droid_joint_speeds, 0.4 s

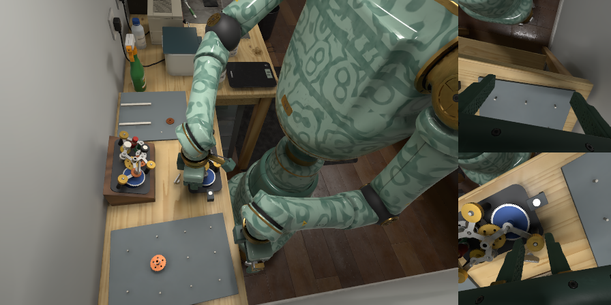R joints 55 -5 -87 63 82 -94 116, 393 76 76, 1 1 -100, 28 96 1, 31. L joints -7 7 2 118 61 -140 51, 298 278 92, 0 1 -100, 9 100 1, 110. Torso joints 461. Base. Camera 449 394 731, -22 -50 -84, -97 23 12

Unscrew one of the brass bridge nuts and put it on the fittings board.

[0.00, -0.01, 0.01, -0.02, 0.01, -0.01, 0.08, 0.88, 0.00, 0.00, 0.00, 0.00, 0.00, 0.00, 0.00, 0.00, 0.000, 0.000, 0.000, 0.000]
